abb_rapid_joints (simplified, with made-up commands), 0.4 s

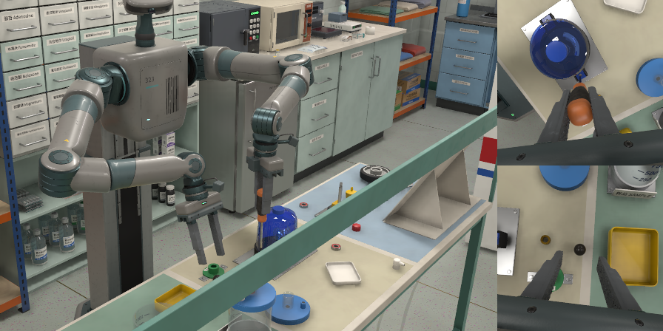R joints 70 53 -84 120 -125 81 73, 589 -271 104, 34 -2 -94, -7 -100 0, 58. L joints 98 2 -103 78 -80 79 142, 623 -90 198, 0 0 -100, 93 -38 0, 29. Torso joints 735. Base. Camera 1623 -1442 1020, -57 73 -38, 78 63 3
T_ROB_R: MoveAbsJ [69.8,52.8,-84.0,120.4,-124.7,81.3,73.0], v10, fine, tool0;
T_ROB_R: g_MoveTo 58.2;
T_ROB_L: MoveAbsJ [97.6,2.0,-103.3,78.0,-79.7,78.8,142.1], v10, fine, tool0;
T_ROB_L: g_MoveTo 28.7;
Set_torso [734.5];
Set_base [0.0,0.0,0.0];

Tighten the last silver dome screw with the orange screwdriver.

T_ROB_L: MoveAbsJ [96.3,1.8,-103.7,77.8,-80.7,78.3,138.8], v30, fine, tool0;
T_ROB_L: g_MoveTo 19.1;
